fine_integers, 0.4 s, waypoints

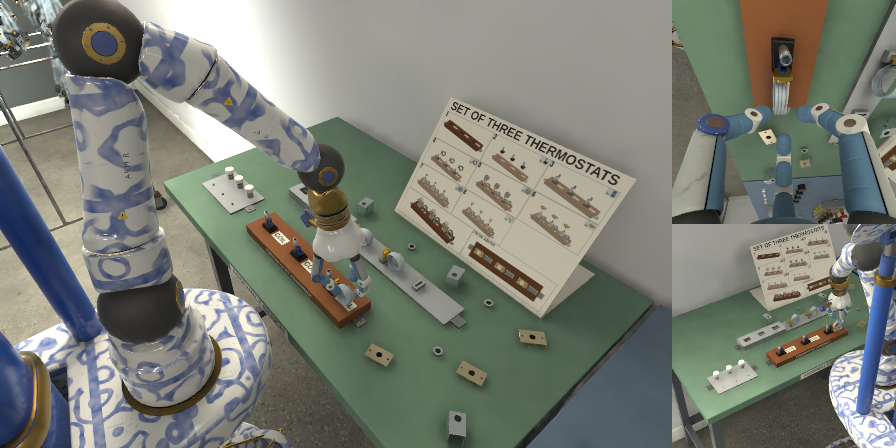R 392 4 932, 12 -15 -98, 95 -28 16, 32, tips 0 -24 146, 21 12 146, -21 12 146. Base. Camera 124 -490 1559, 34 68 -65, 89 -46 -2
39187,353,93233,23660,17587,50,3240,0,-2428,14631,2132,1195,14605,-2079,1173,14639,0,0,0

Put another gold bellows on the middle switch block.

46090,2310,94561,23903,17459,-54,3263,0,-2461,14631,2170,1240,14603,-2092,1170,14646,0,-12,0
